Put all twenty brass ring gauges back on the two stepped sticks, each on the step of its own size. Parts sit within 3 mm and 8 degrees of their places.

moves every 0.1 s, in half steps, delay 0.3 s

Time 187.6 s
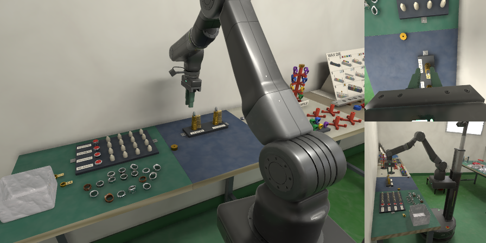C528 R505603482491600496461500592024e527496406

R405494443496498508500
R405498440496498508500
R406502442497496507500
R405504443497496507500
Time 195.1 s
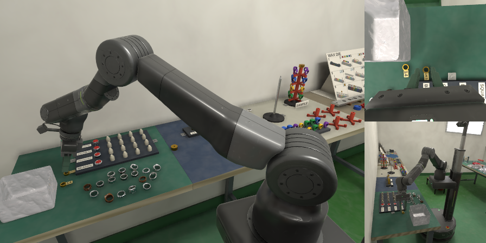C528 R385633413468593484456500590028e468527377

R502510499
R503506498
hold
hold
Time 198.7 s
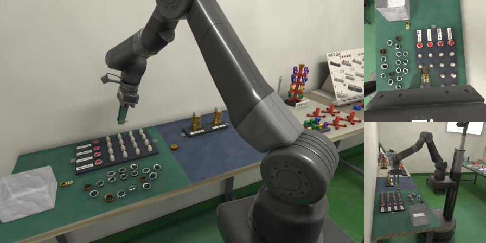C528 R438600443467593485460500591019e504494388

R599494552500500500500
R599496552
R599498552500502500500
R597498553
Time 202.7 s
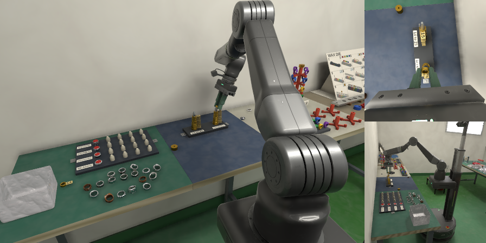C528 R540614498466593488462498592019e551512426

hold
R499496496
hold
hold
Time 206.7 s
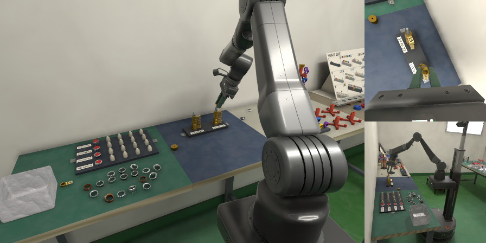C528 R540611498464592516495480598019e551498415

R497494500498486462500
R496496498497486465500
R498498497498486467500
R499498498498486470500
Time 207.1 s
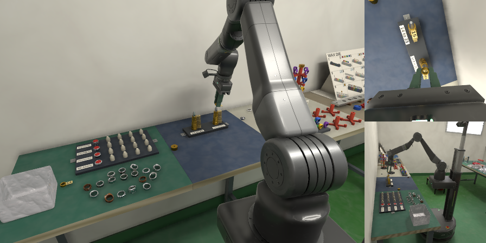C528 R539609498489599512480486597019e543498414

R497496500499488471500
R499496498498492477500
R500498497498494484500
hold
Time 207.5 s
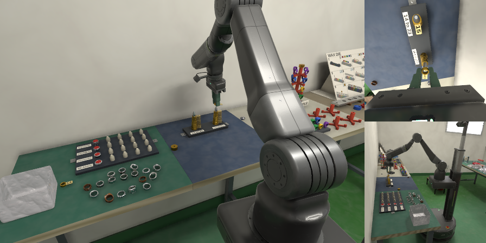C528 R539609498512599510467495594019e536500415

hold
hold
hold
hold
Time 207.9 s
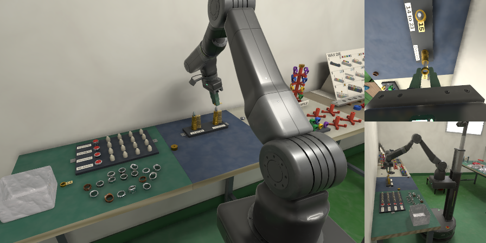C528 R538609498524597510462500593019e532502415

R502498499
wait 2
R500500497
hold
R500500497500498500500
R500500497500494500500
R500504497501488502500
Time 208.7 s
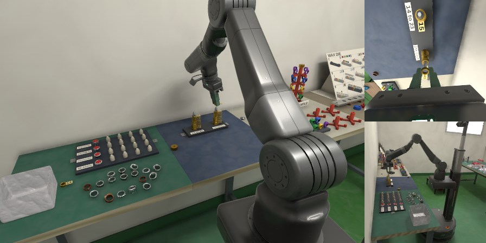C528 R539609498524597510462500593019e533502415

R499508498500484503500
R499512498500484503500
R499522498500488503500
R499528498
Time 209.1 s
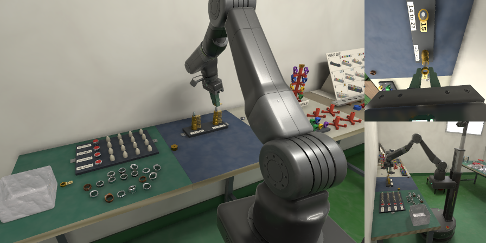C528 R539609498523597511458500591019e533502415

R502526499
R500518497
R499510496
R499504496500500500511
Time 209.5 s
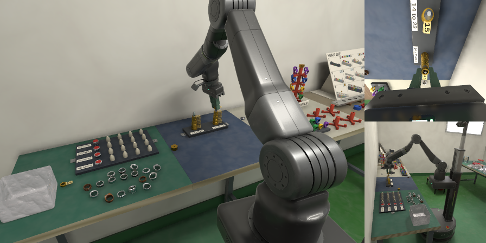C528 R539615498521597513450499587019e533503416

R499502496
hold
hold
hold
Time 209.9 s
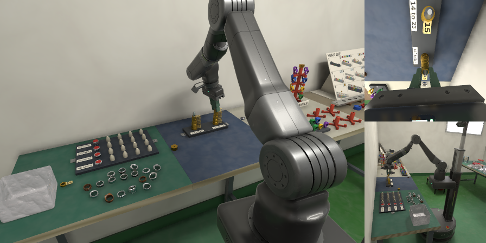C528 R539617498520597513450499587019e533504417

R500498500
hold
hold
hold
R500480497
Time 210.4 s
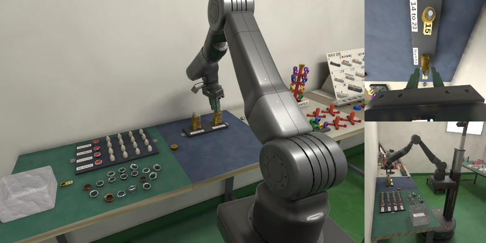C528 R538617498520597512450499587030e533504417

R498458497500500500494
R485440486
R466432473
R441436456498500504500
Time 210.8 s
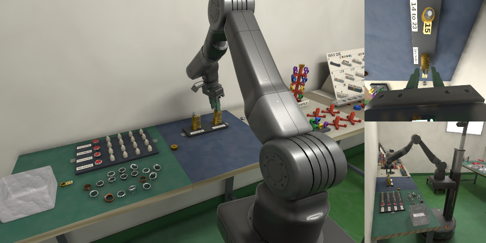C528 R538616498520597512450500587030e533504417

R423448444495502506500
R413466437494502509500
R406476434494502509500
R405484433494502509500
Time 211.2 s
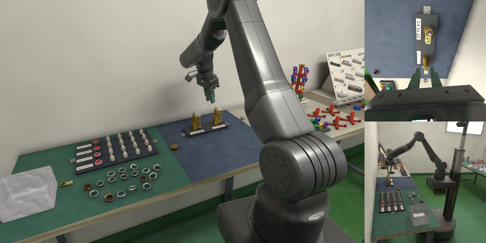C528 R531603493519597512450499587024e531496408

R405490433493504510500
R405494433494504512500
R407498432494502512500
R407500432495502511500
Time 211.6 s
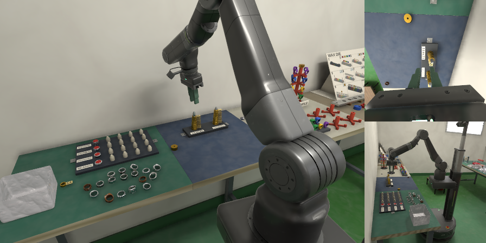C528 R508597478513599507452500588024e525490399

R406502434494502509500
R406506434493502510500
R406508434494502512500
R408508433495502511500
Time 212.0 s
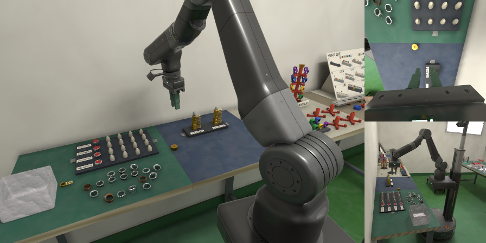C528 R490597465506600504454499589024e518488391

R408510433495502511500
R406514434494502509500
R406514434496502508500
R409516435496502508500
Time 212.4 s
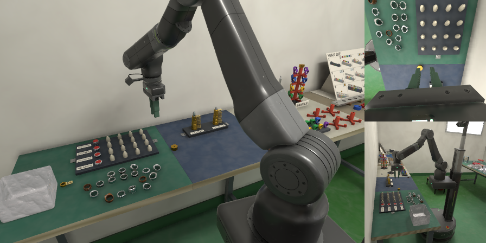C528 R467599450498600499455500589024e511488386

R411520434495502511500
R409522435497502510500
R409522435496502508500
R410526436496502508500
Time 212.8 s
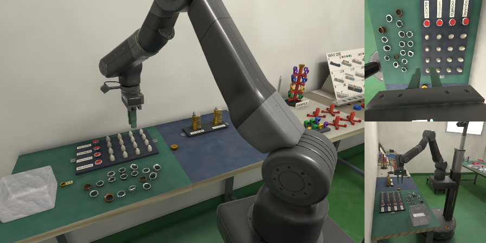C528 R446603436492600496457500590024e502491381

R411528438496500508500
R413532437497500507500
R414536439497502507500
R415542440497502507500
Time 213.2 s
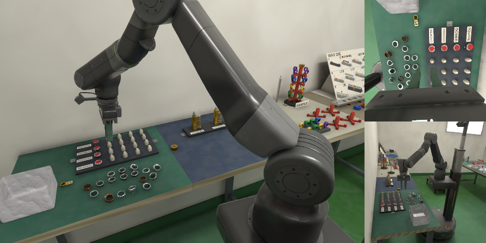C528 R426608422486599494458500591024e492496376

R419548442
R426556445500500503500
R436560452500500503500
R458556469
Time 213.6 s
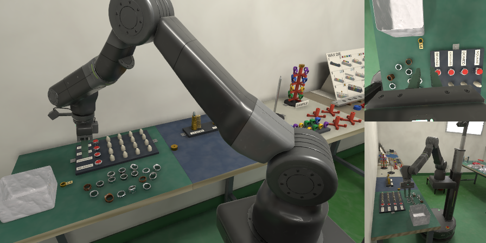C528 R407617410483598492459500591024e481504371

R477546482
R491530491
R498518497
hold
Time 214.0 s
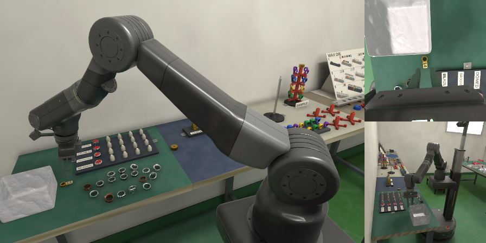C528 R395628402482598492459500591024e470516367

hold
hold
hold
hold
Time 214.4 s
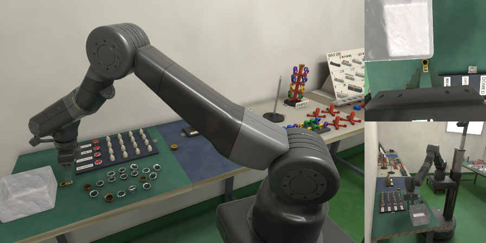C528 R393634401482598492459500591024e468520367

R504496499
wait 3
R503510500
R504522502
R503524500
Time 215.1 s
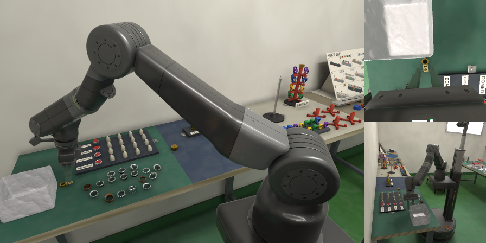C528 R394633401482598492459500591024e468519367

R502518499
R503512498
R503506498
R502500499
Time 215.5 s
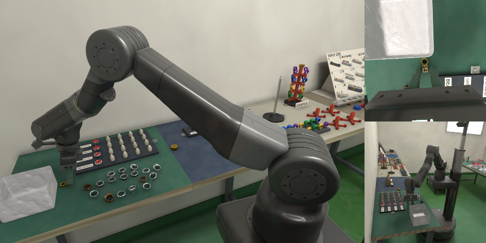C528 R394636401482598492459500591024e467521368

hold
hold
R502498499501500502476
hold
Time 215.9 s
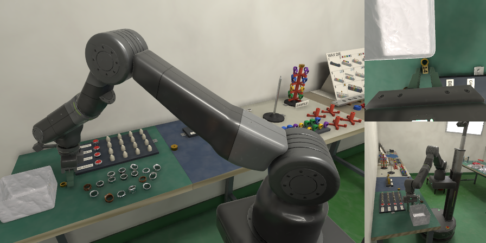C528 R394639401482598492459500591024e466523368

hold
hold
hold
hold
hold
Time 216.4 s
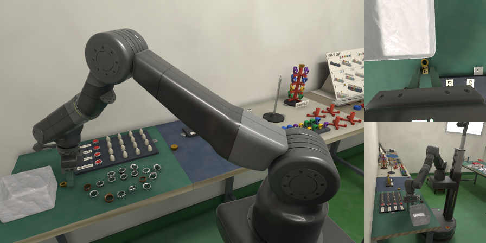C528 R394639401481598492459499591023e466522368

hold
R506480501
R511458502
R516430506
R520412508
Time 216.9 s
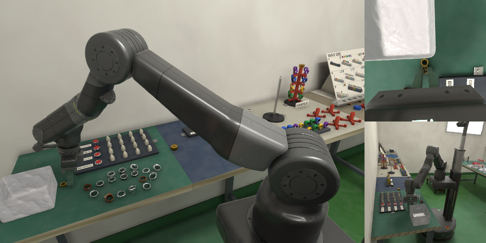C528 R394639401481598492459499591013e466522368

R524396510
R530392511
R538396519
R549406531
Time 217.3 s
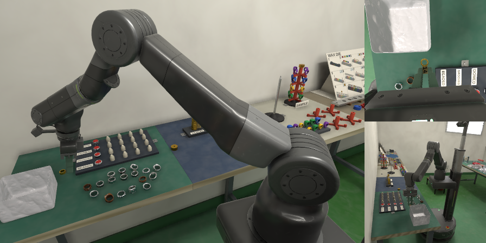C528 R397623402481598492459499591013e472513367

R566426544
R578444554499502498500
R588464560
R590478564500502500500
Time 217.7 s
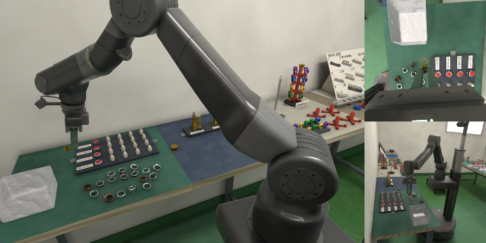C528 R406602408481598492459499591013e483500367

R590488564
R591492565500502500500
R592494567
R592498567
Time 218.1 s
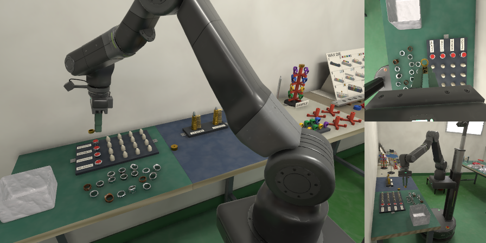C528 R425595421481598492460500592013e495492372

R591500565
R591502565500502500500
R592506567
R592506567
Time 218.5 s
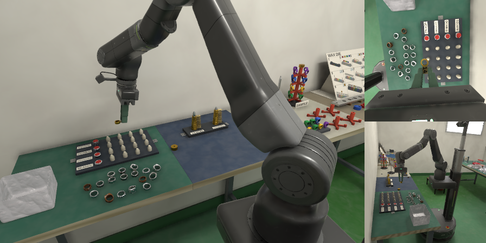C528 R444595435480598492461500592013e505488378

R591506565
R591508565
R589510566
R591512568
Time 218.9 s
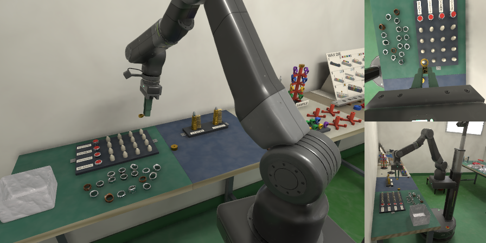C528 R464596450480598492461500592013e513488386

R592512567
R591514565
R588516565502502499500
R588518565
